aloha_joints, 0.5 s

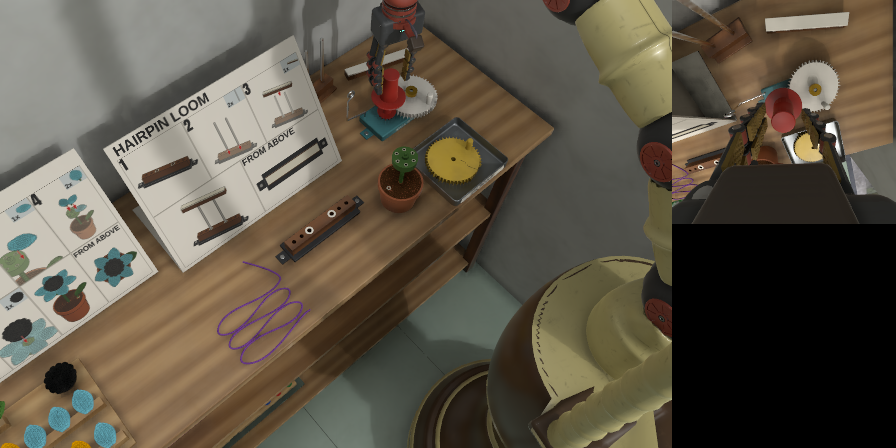R joints -2 35 25 68 0 52 7, 730 31 148, -1 0 -100, -8 -100 0, 58. Torso joints 261. Base. Camera -13 569 1145, 42 -24 -87, -47 -88 1
[-0.043, 0.616, 0.433, 1.181, -0.001, 0.913, 0.126, 0.44, 0.261, 0.000, 0.000, 0.000]

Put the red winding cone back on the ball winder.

[-0.044, 0.568, 0.412, 1.195, -0.002, 0.970, 0.128, 0.74, 0.261, 0.000, 0.000, 0.000]
